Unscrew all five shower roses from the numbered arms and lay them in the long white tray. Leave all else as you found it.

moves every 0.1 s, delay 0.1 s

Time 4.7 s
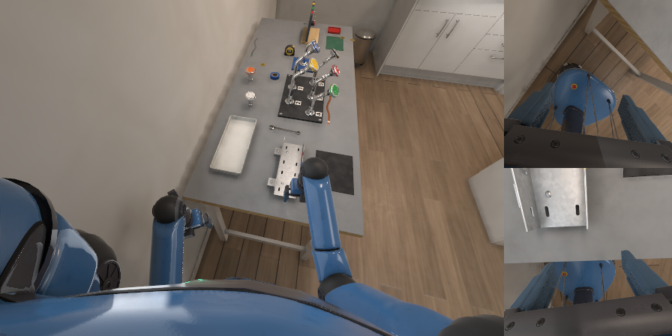C556 R545689339499600506600501491094e553650259 L451686310505599510596492528094e450648227

hold
R505494500501511501500 L506496503501504500500
R513485500504528502500 L516490508503509500500
R518479500506542504500 L526484512505513500500
R519477500507551506500 L533480516507517501500
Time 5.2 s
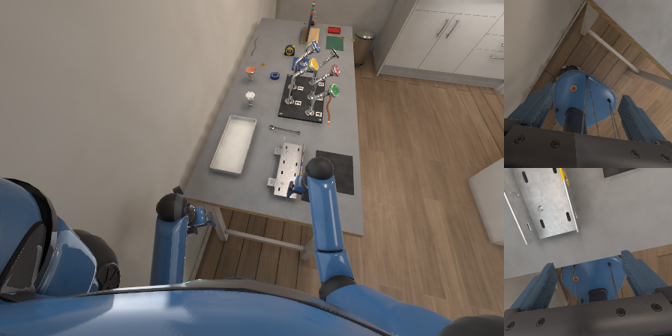C556 R549685339499600510593504464094e554650258 L456683312506599513598491519094e448648228

R519477501508554508500 L537478518509518501500
R519478501509555510500 L538477519510516500500
R519477502510555512500 L538477519510515499500
R519477502510555514500 L537477519511514499500
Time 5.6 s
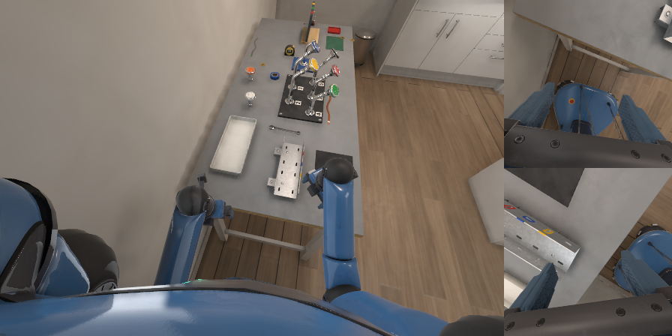C556 R557675340499597523535522409094e555651254 L472673320509597524599492493094e443650236

R519477502511554517500 L537477520513512499500
R519477502512553519500 L538477520513511500500
R519477501512552522500 L538476519513510500500
R519476502512551524500 L538476519513509499500
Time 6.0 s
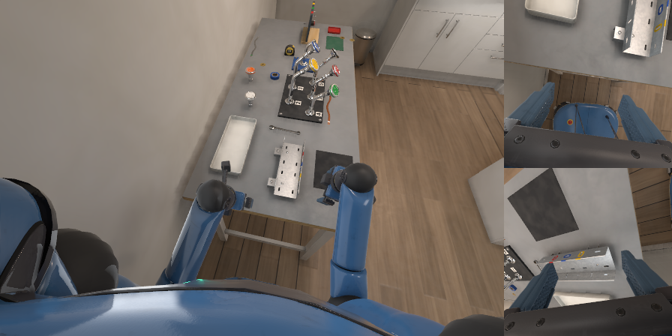C556 R565665341500591541452536420094e557652249 L489663329515591540596496473094e444652247

R519476501512550527500 L537476519513507499500
R519477501512549529500 L537476519513506499500
R519476501511547531500 L538477519512506500500
R519476501510546533500 L537476519510505500500
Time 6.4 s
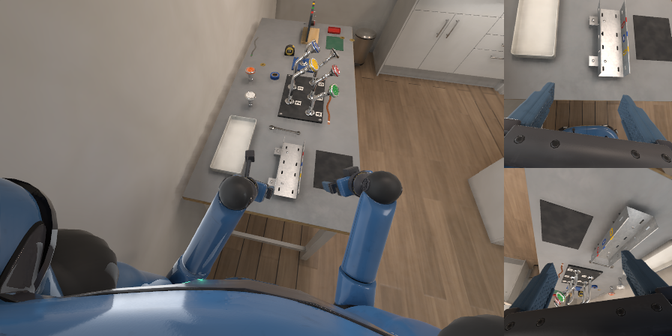C556 R575653341500581558400506493094e558652245 L508651338521580556592502462094e452653259

R519477501509545535500 L537476518509504499500
R519477501509543536500 L537477518509503499500
R519476501508541536500 L537477518507502500500
R519477500506540536500 L537476517505502500500
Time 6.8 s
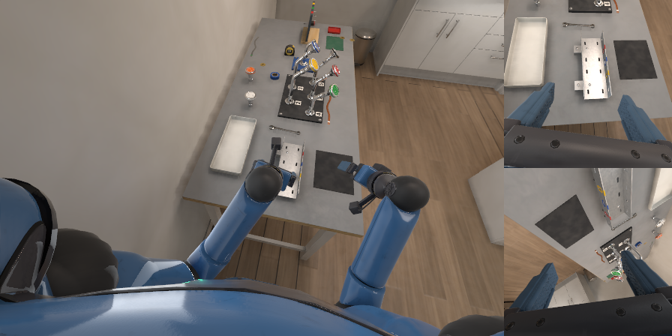C556 R582644341501574568421459546094e559652245 L522642345524573564591507458094e460652266

R519478499504536534500 L533479515503502500500
R518479499502530530500 L526484512
R512484500500520520500 L516490507
R505493500500508508500 L506496502
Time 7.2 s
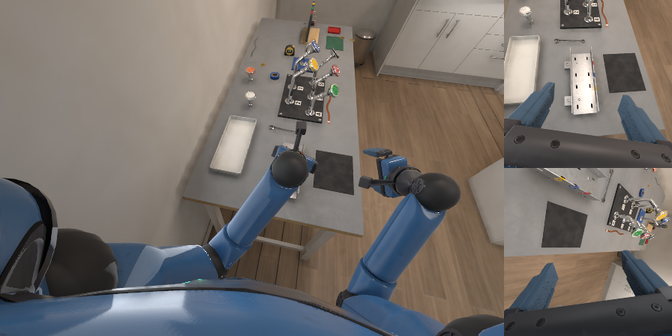C556 R590634341501571571479431569094e563651251 L535634351525571566590509457094e473647276

hold
R498500499500500500500
hold
hold
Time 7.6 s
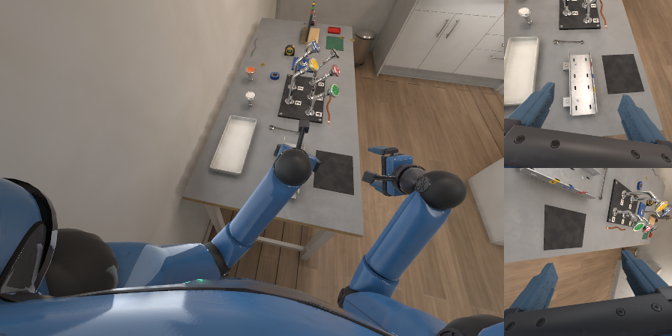C556 R591634341501571571484430570094e564651252 L536634352525571566590508457094e475647277

B500499501
B500497502
B500494504
B500490507
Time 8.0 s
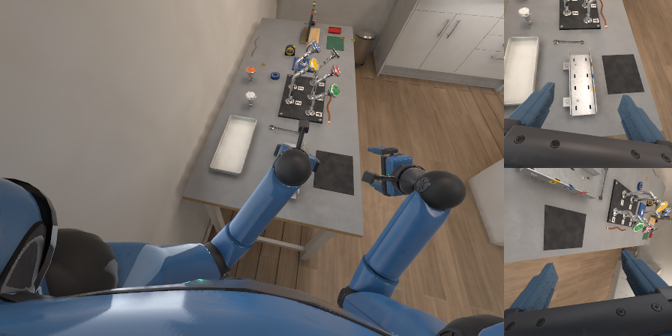C556 R591634341501571571484430570094e564651252 L536634351525571566590508457094e475647277

B499487509
B499484511
B499481513
B500477515
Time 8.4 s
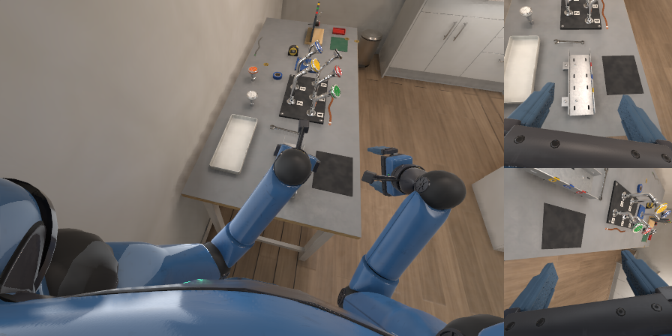C556 R591634341501571571484430570094e564651252 L536634351525571566590508457094e475647277

B500475517
B499472519
R501500500 B499469521
B499466523
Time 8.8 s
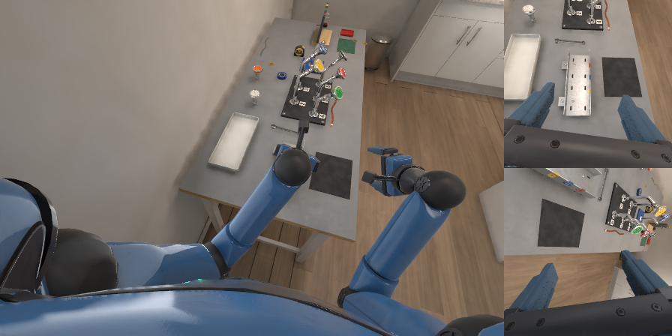C556 R591634341501571571484431570094e563651252 L536634351525571566590508457094e474647277

B500464524
B499462526
B499459528
B499457530
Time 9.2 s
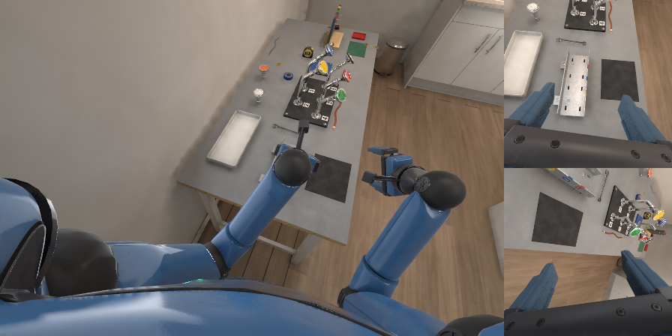C556 R591634341501571571484430570094e562651252 L536634351525571566590508457094e474647278

B500455531
B500453532
B500450533
B500449535
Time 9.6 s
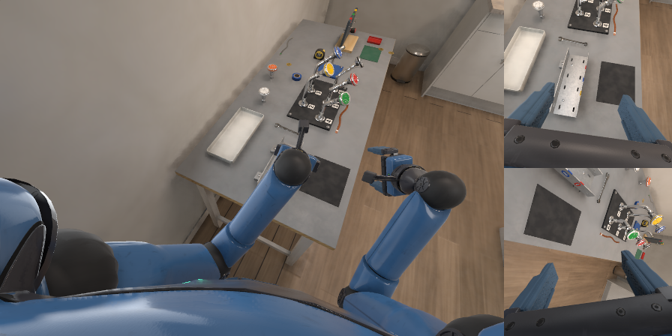C556 R591633341501571571484430570094e564651252 L536634352525571566590508457094e475647277

B499447536
B499446537
B500445538
B500444538
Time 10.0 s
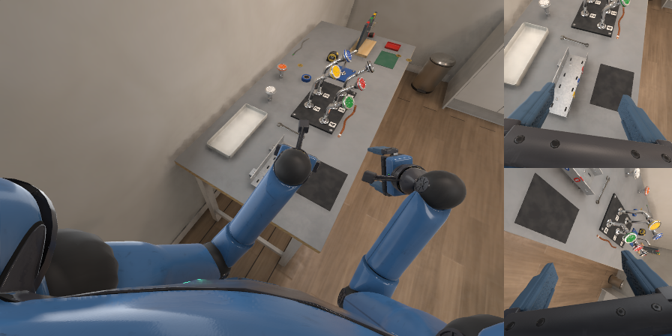C556 R591633341501571571484430570094e564651253 L536634352525571566590508457094e475647277

B499443539
B500442540
B500442540
B500441540
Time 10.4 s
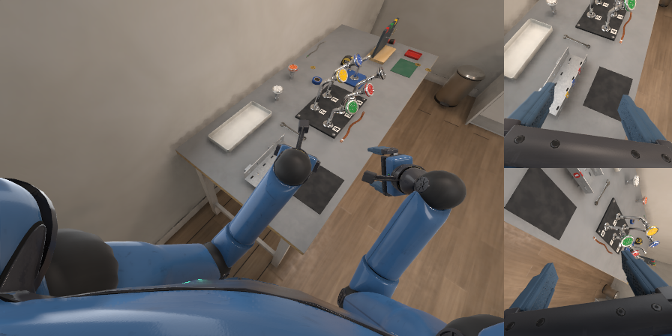C556 R591634341501571571484430570094e564651253 L536634352525571566590508457094e475647277

B499441540
B500441540
B500441540
B500441540
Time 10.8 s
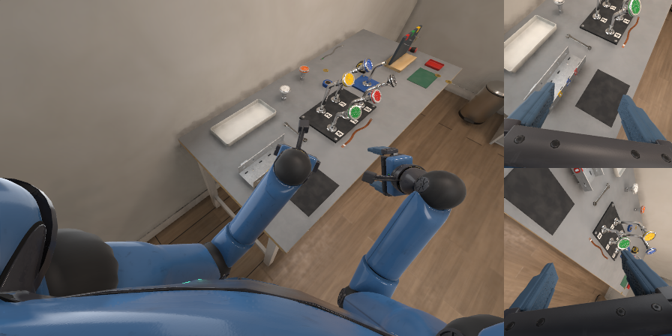C556 R591634341501571571484430570094e561651252 L536634352525571566590508457094e473647278

B499442540
B500442539
B500443539
B500444538
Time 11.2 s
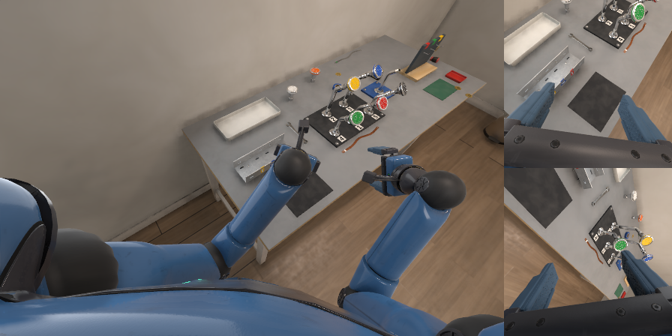C556 R591634341501571571484430570094e561651252 L536634352525571566590508457094e473647278

B499446537
B499447536
B500448536
B500450534
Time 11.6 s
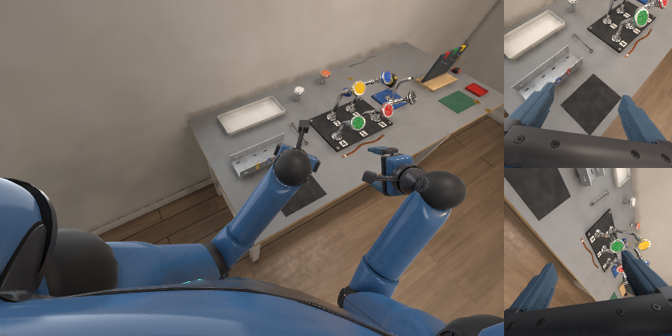C556 R591634341501571571484430570094e561651252 L536634352525571566590508457094e473647278

B499452533
B499454532
B500456530
B500458528
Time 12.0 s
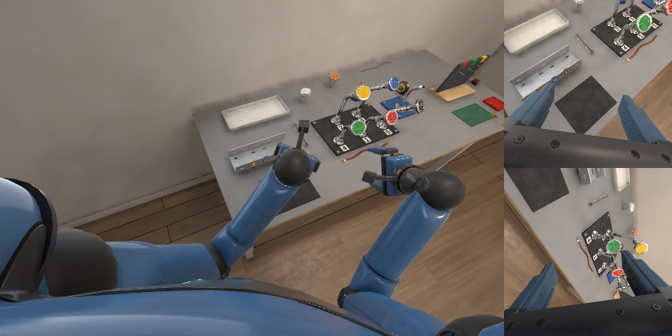C556 R591634341501571571484430570094e562651252 L536634352525571566590508457094e473647278

B499460527
B499463526
B499465524
B499468522
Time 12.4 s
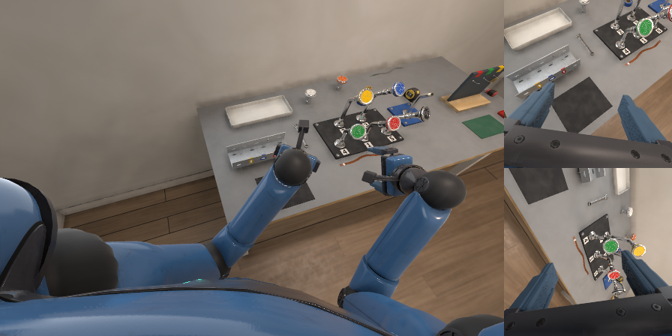C556 R590634341501571571484430570094e562651252 L536634352525571566590508457094e473647277

B499471520
B500474518
B500476516
B499479514
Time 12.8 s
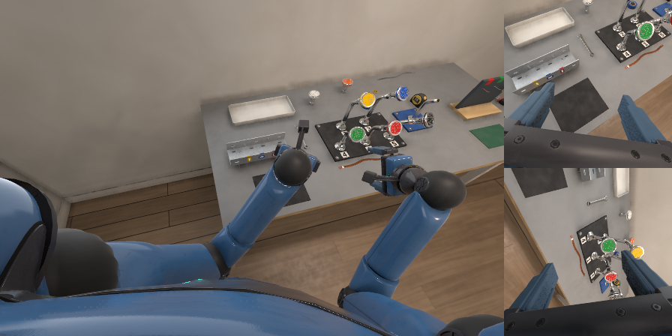C556 R591634341501571571484430570094e563651252 L536634352525571566590508457094e474647277

B499483512
B500486510
B500489507
B499492505
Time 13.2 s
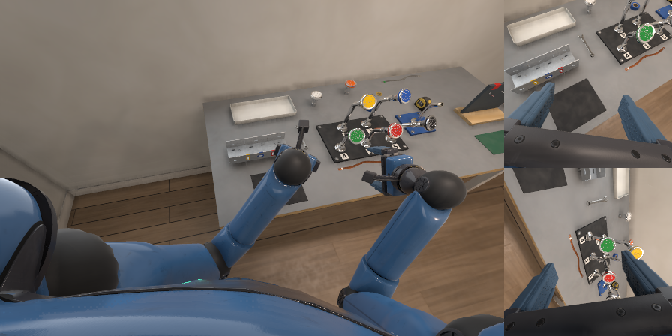C556 R591634341501571571484430570094e563651253 L536634352525571566590508457094e474647277

B499495503
B500497502
B502496502
B505490504
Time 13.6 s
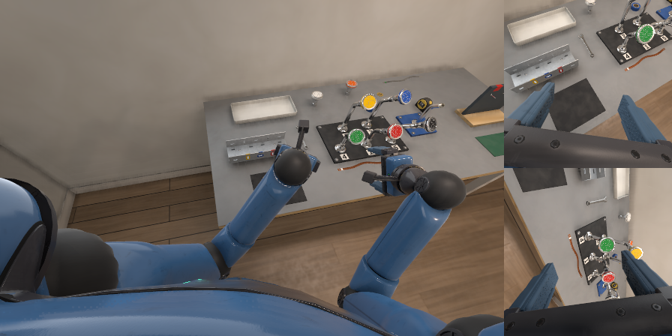C556 R591634341501571571484430570094e564651252 L536634352525571566590508457094e475647277

B508483507
B511476510
B514470512
B516464515
